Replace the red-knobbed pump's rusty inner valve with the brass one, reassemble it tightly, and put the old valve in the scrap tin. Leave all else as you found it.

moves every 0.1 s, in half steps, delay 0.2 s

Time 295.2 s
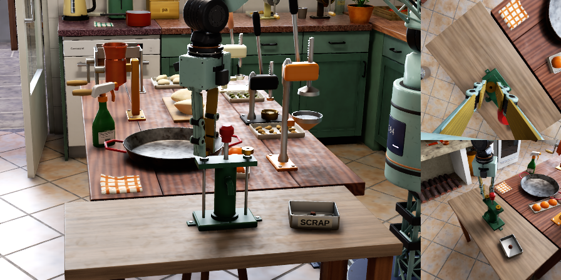C518 R494644680500600500555500584030e575502744

R500500500500498500500
R500500500500490500500
R500500500500462500500
R500500500500434500500
R500500500500418500500
R500500500500416500500
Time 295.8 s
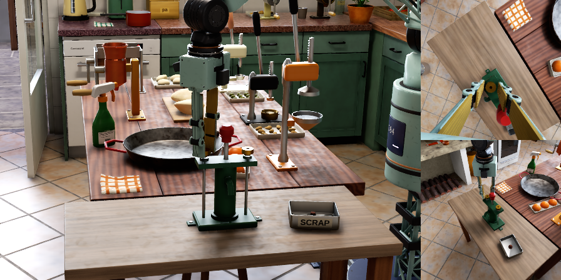C518 R494644680500600500545500590042e575502744

R500500500500416500500
R500500500500416500500
R500500500500416500500
R500500500500416500500
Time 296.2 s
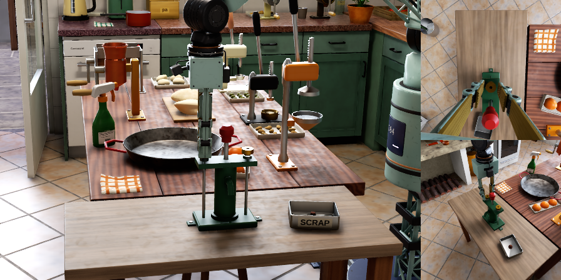C518 R494644680500600500486500599042e575502744

R500500500500416500500
R500500500500422500470
R500500500500452500500
R500500500500490500500
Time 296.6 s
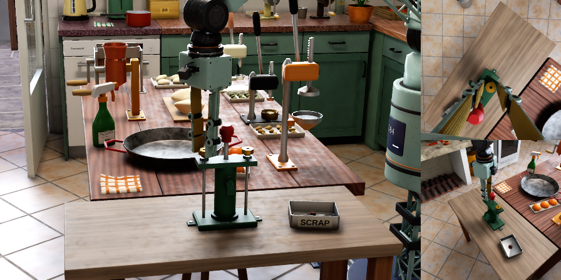C518 R494644680500600500436500577042e575502744

R500500500500536500500
R500500500500568500500
R500500500500584500500
R500500500500586500500
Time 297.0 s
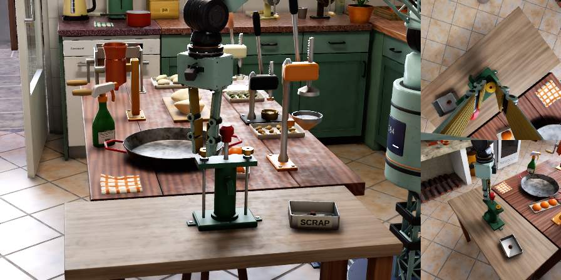C518 R494644680500600500423500564030e575502744

R500500500500584500500
R500500500500584500500
R500500500500584500500
R500500500500584500500
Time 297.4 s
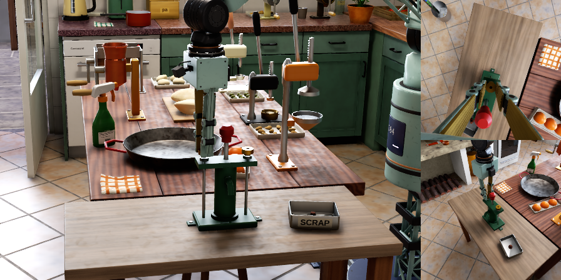C518 R494644680500600500474500597030e575502744

R500500500500584500500
R500500500500578500512
R500500500500548500500
R500500500500510500500
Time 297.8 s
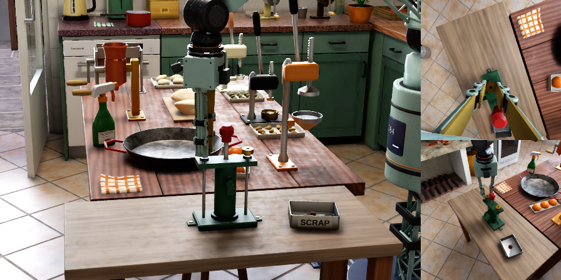C518 R494644680500600500535500594030e575502744

R500500500500464500500
R500500500500432500500
R500500500500418500500
R500500500500414500500
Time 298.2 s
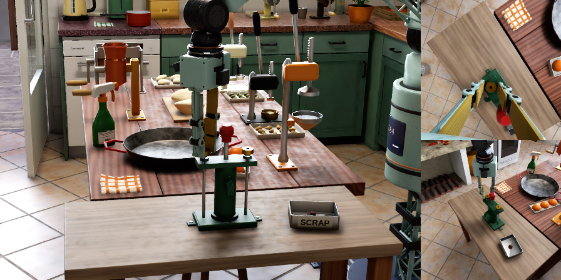C518 R494644680500600500545500589042e575502744

R500500500500414500500
R500500500500416500500
R500500500500416500500
R500500500500416500500
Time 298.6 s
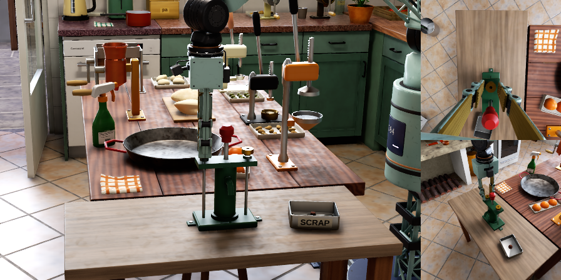C518 R494644680500600500485500599042e575502744

R500500500500416500500
R500500500500422500470
R500500500500452500500
R500500500500492500500
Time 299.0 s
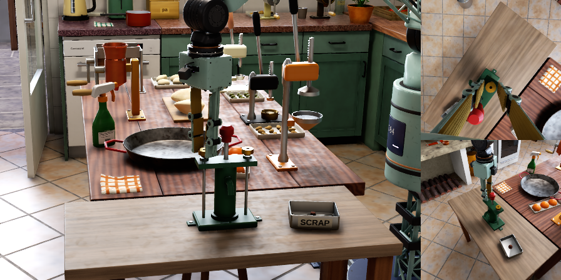C518 R494644680500600500436500577042e575502744

R500500500500536500500
R500500500500568500500
R500500500500584500500
R500500500500586500500
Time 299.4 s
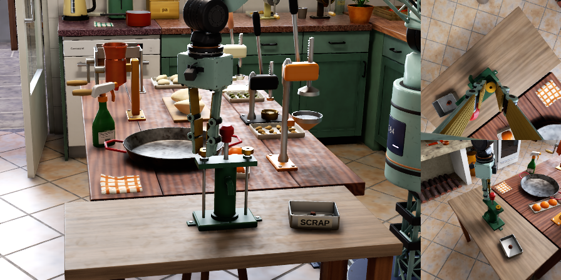C518 R494644680500600500423500564030e575502744

R500500500500584500500
R500500500500584500500
R500500500500584500500
R500500500500584500500
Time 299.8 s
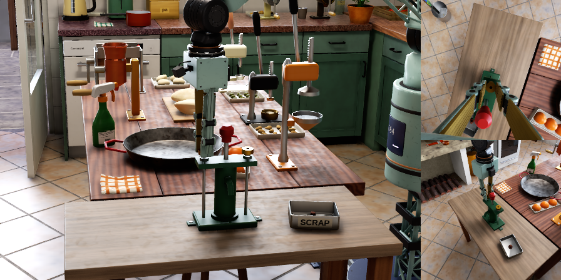C518 R494644680500600500474500597030e575502744

R500500500500584500500
R500500500500578500512
R500500500500548500500
R500500500500508500500
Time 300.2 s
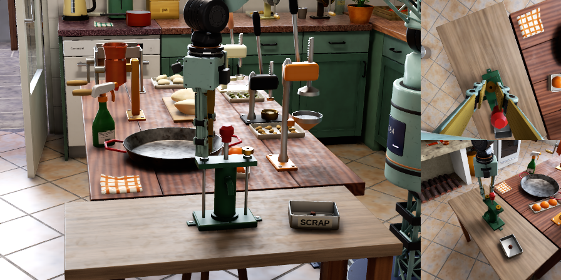C518 R494644680500600500535500594030e575502744

R500500500500464500500
R500500500500432500500
R500500500500418500500
R500500500500414500500
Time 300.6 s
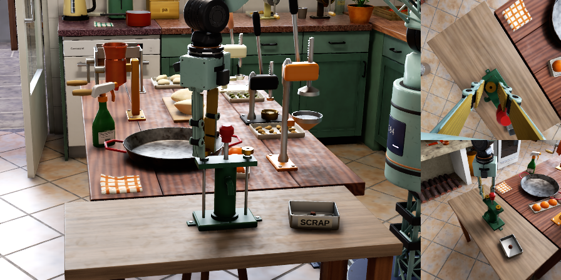C518 R494644680500600500550500587042e575502744

R500500500500416500500
R500500500500416500500
R500500500500416500500
R500500500500416500500
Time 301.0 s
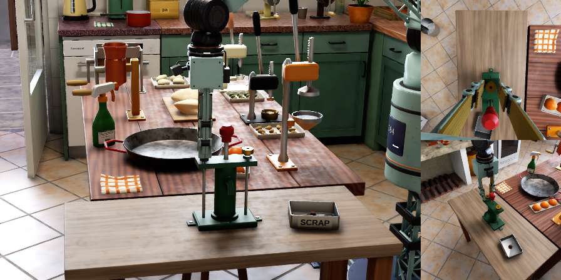C518 R494644680500600500493500600042e575502744

R500500500500416500500
R500500500500422500470
R500500500500452500500
R500500500500492500500
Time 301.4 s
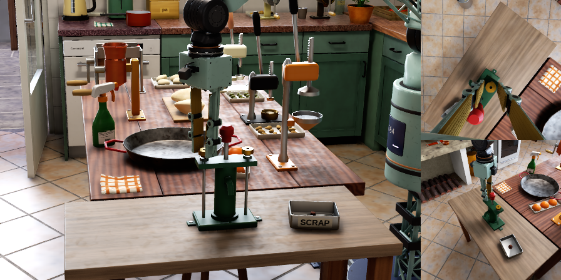C518 R494644680500600500430500572042e575502744

R500500500500536500500
R500500500502568501500
R500500500502582501500
R500500500500586500500
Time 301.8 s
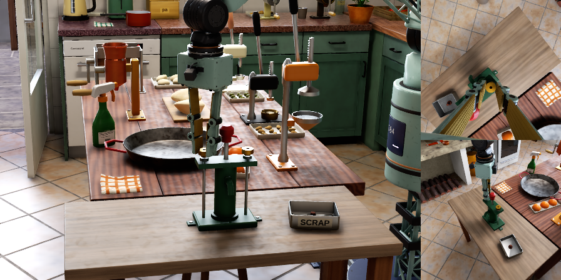C518 R494644680500600500423500564031e575502744

R500500500500586500500
R500500500500584500500
R500500500500582500500
R500500500500584500500
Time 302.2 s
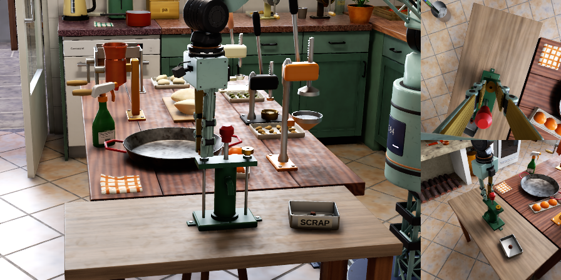C518 R494644680500600500475500597030e575502744

R500500500500584500500
R500500500500578500500
R500500500500550500500
hold
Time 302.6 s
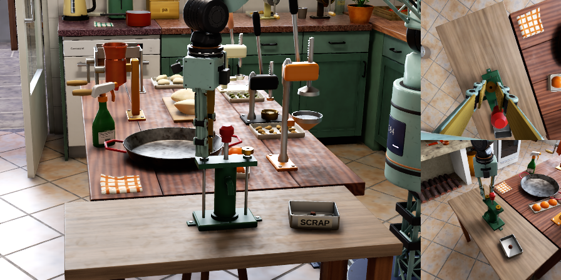C518 R494644680500600500535500594030e575502744

hold
R500500500500500500500
R500500500500500500512
R500500500500498500500
R500500500500490500500
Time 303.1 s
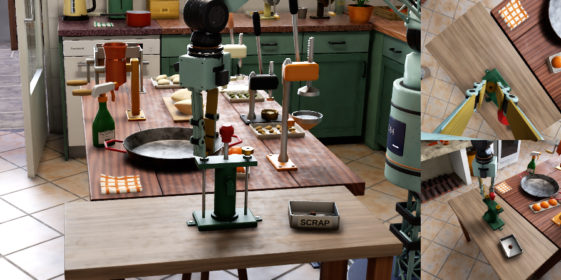C518 R494644680500600500555500584030e575502744

R500500500500462500500
R500500500500432500500
R500500500500418500500
R500500500500416500500
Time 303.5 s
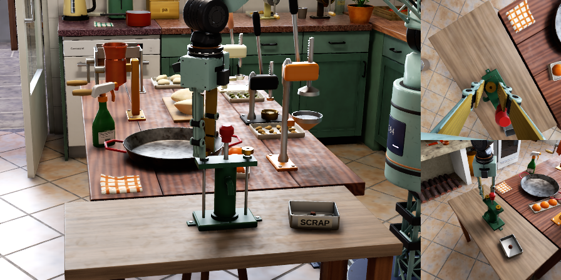C518 R494644680500600500538500592043e575502744

R500500500500416500500
R500500500500416500500
R500500500500416500500
R500500500500416500500
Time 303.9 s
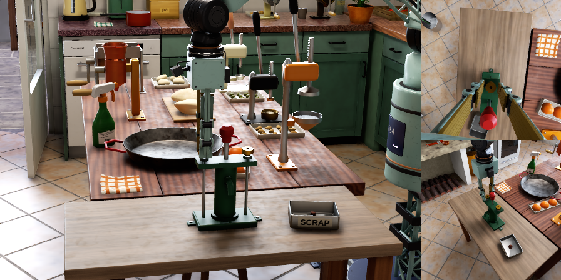C518 R494644680500600500485500599043e575502744

R500500500500416500500
R500500500500422500470
R500500500500452500500
R500500500500492500500
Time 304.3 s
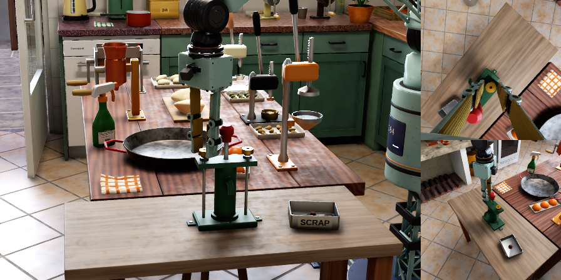C518 R494644680500600500425500566043e575502744

R500500500500536500500
R500500500500568500500
R500500500500582500500
R500500500500586500500
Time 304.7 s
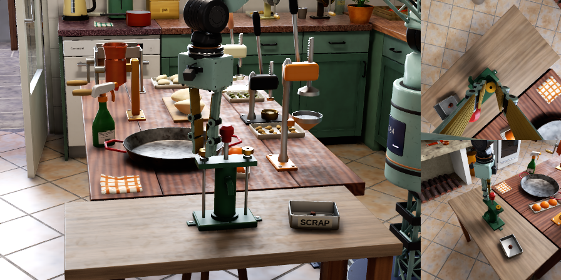C518 R494644680500600500423500564031e575502744

R500500500500586500500
R500500500500584500500
R500500500500584500500
R500500500500584500500
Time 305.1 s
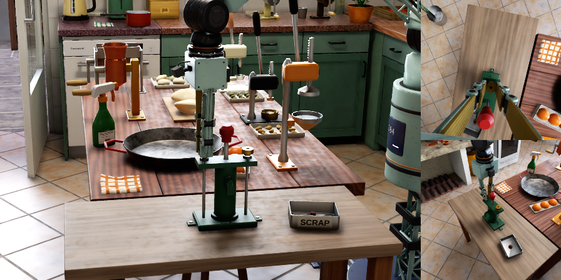C518 R494644680500600500482500598030e575502744

R500500500500584500500
R500500500500578500512
R500500500500548500500
R500500500500510500500
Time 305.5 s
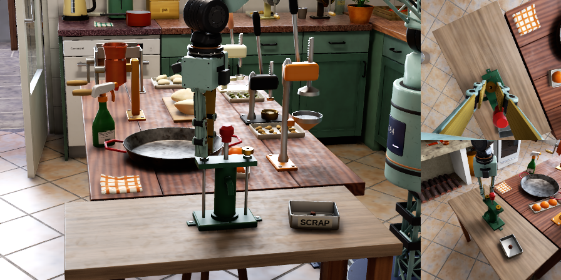C518 R494644680500600500542500591030e575502744

R500500500500464500500
R500500500500432500500
R500500500500416500500
R500500500500414500500
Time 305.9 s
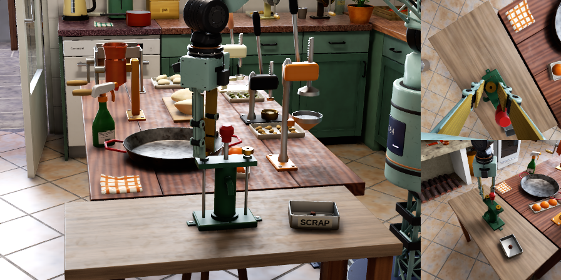C518 R494644680500600500539500592043e575502744

R500500500500416500500
R500500500500416500500
R500500500500416500500
R500500500500416500500
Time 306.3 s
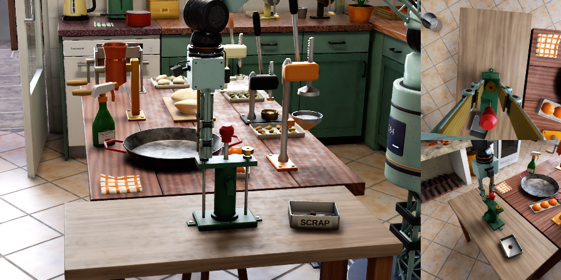C518 R494644680500600500478500597043e575502744

R500500500500416500500
R500500500500422500469
R500500500500452500500
R500500500500492500500
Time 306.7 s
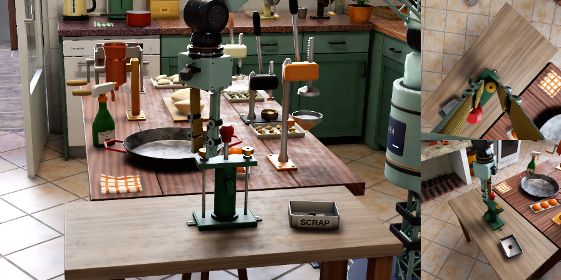C518 R494644680500600500425500566043e575502744

R500500500500536500500
R500500500500568500500
R500500500500584500500
R500500500500586500500
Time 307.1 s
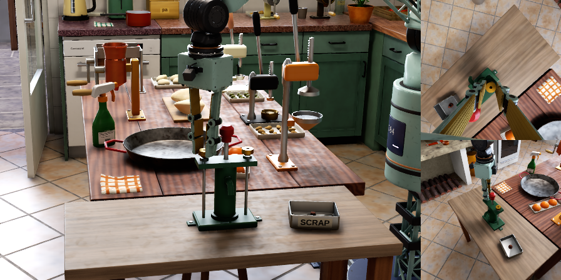C518 R494644680500600500423500564031e575502744

R500500500500584500500
R500500500500584500500
R500500500500584500500
R500500500500584500500
